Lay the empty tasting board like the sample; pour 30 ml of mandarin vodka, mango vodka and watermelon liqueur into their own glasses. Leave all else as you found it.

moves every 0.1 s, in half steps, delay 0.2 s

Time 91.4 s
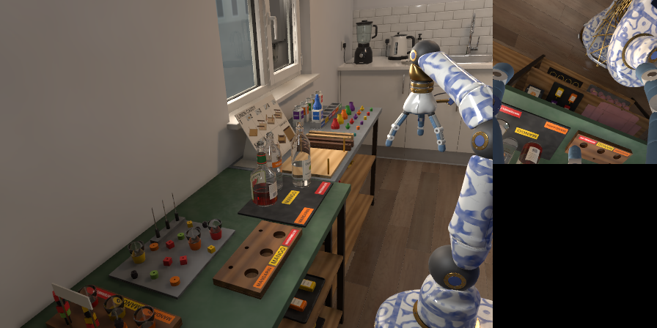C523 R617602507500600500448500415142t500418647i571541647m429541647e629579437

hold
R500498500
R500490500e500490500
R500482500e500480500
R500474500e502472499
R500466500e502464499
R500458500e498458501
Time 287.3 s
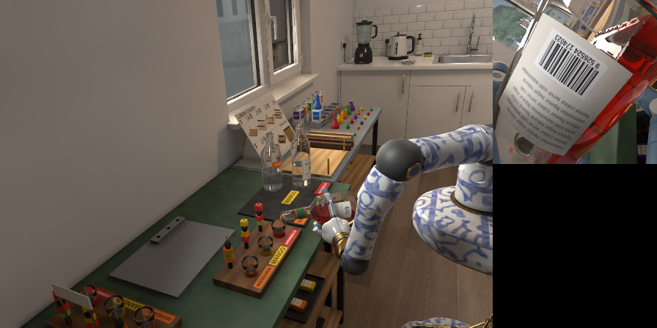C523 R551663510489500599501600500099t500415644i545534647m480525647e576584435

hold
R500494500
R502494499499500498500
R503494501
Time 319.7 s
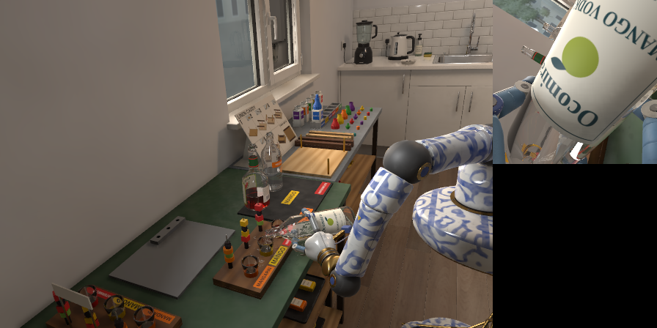C523 R531658485477500597501600500076t500448648i531531646m467528648e578584430

hold
hold
hold
hold
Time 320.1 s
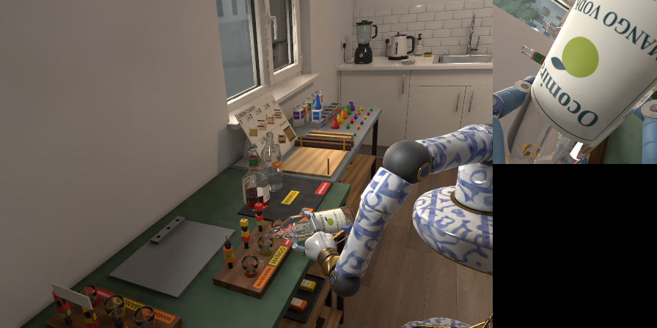C523 R531658485477500597501600500076t500448648i531531646m467528648e578584430

hold
hold
hold
hold
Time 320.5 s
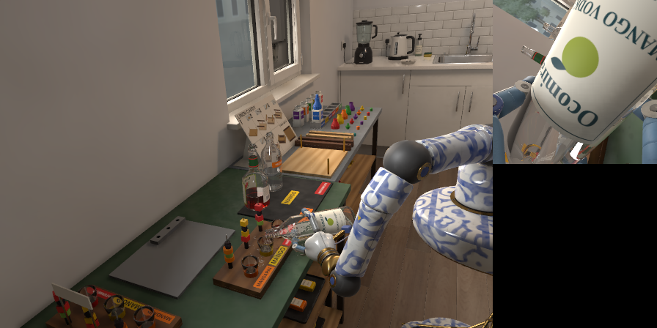C523 R531658485477500597501600500076t500448648i531531646m467528648e578584430

hold
hold
hold
hold
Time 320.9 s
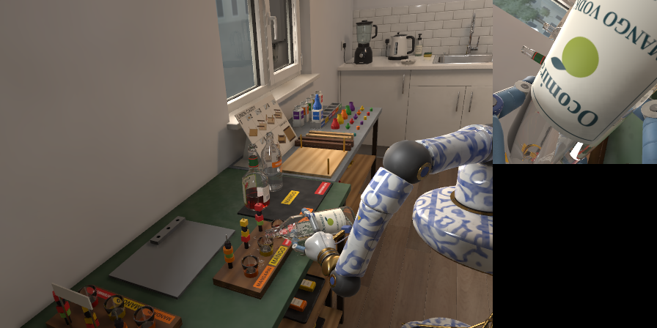C523 R531658485477500597501600500076t500448648i531531646m467528648e578584430

hold
hold
hold
hold
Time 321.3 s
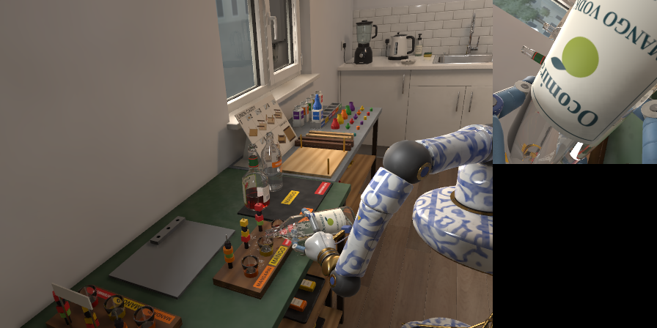C523 R531658485477500597501600500076t500448648i531531646m467528648e578584430

hold
hold
hold
hold
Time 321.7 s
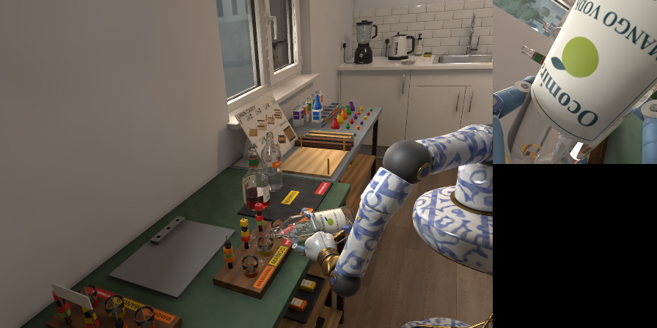C523 R531658485477500597501600500076t500448648i531531646m467528648e578584430

hold
hold
hold
hold
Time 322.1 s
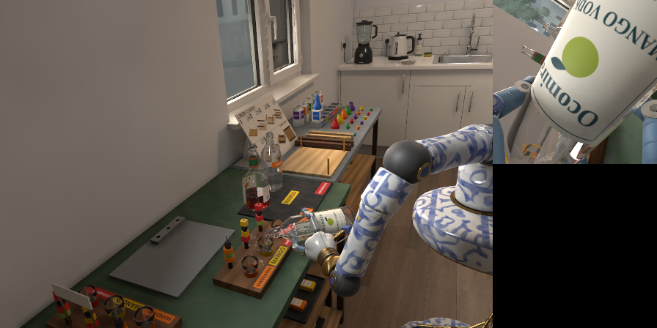C523 R531658485477500597501600500076t500448648i531531646m467528648e578584430

hold
hold
hold
hold
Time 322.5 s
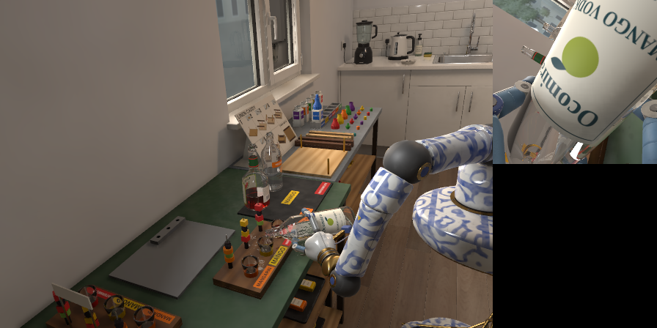C523 R531658485477500597501600500076t500448648i531531646m467528648e578584430

hold
hold
hold
hold
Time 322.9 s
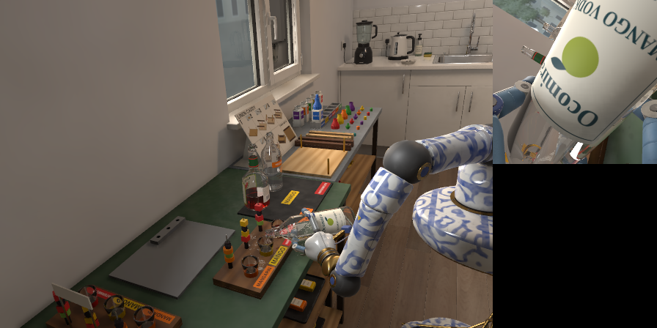C523 R531658485477500597501600500076t500448648i531531646m467528648e578584430

hold
hold
hold
hold
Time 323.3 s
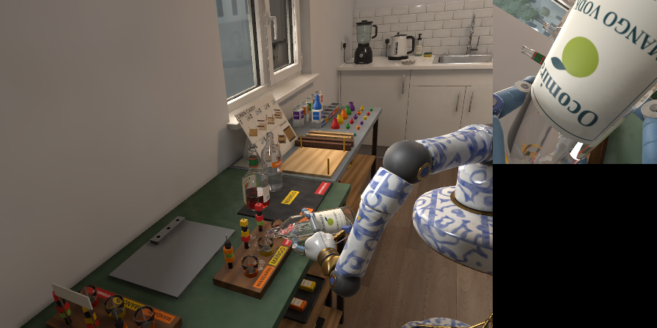C523 R531658485477500597501600500076t500448648i531531646m467528648e578584430

hold
hold
hold
R503494501501500496500
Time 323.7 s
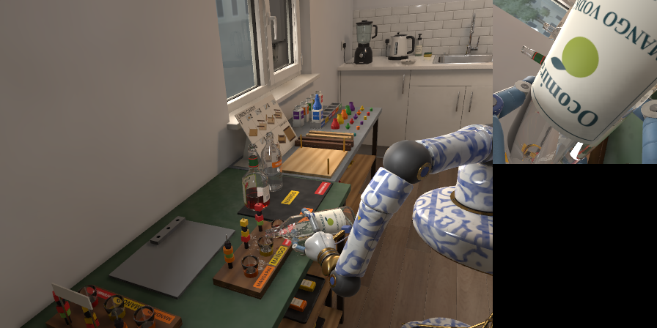C523 R531658485477500597501600500076t500448648i531531646m467528648e578584430

hold
hold
hold
hold
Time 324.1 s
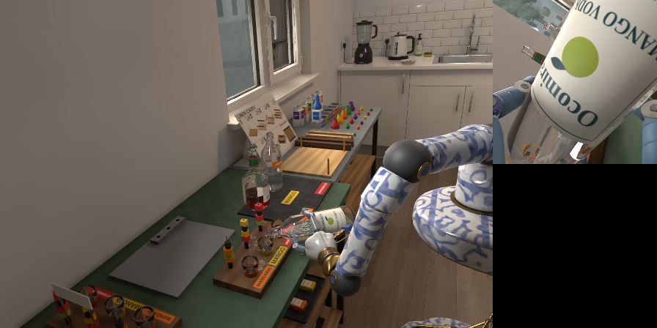C523 R531658485477500597502600501076t500448648i531531646m467528648e578584430

hold
hold
hold
hold
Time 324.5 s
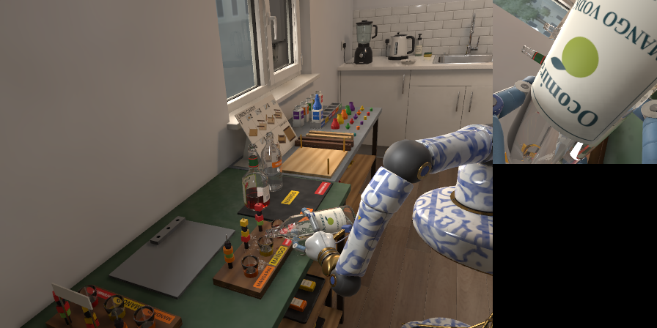C523 R531658485477500597502600501076t500448648i531531646m467528648e578584430

hold
hold
hold
hold
